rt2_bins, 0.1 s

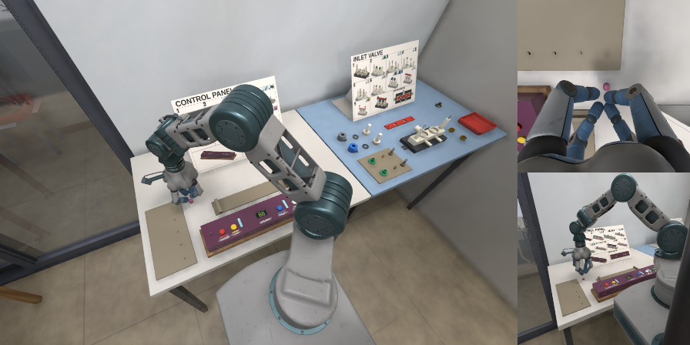R 508 197 64, 0 -1 -100, 73 -69 0, 16, tips 0 -22 155, 13 0 154, 0 13 154, -13 0 154. Base. Head -23 52. Camera 9 134 756, 56 -24 -79, -39 -92 0

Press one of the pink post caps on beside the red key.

0 128 128 127 128 128 128 239 128 134 125 120 128 124 128 120 124 136 128 124 128 128 128 128 128
